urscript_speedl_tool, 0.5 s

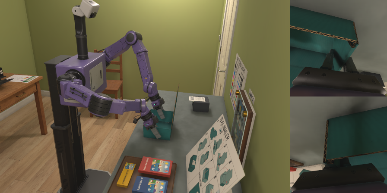R 93 768 1206, 52 85 -10, 20 0 98, 13. L 132 750 1413, 43 90 -12, 19 5 98, 32. Base. Camera 795, 1 40 92, 100 -2 0

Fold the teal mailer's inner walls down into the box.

speedl(in_tool([0.000, 0.000, 0.000, 0.00, 0.00, 0.00]), a=5) # right
rq_move(229) # right
speedl(in_tool([0.001, 0.019, 0.007, -0.02, -0.07, 0.02]), a=5) # left
rq_move(219) # left
set_base([0.000, 0.000, 0.000])
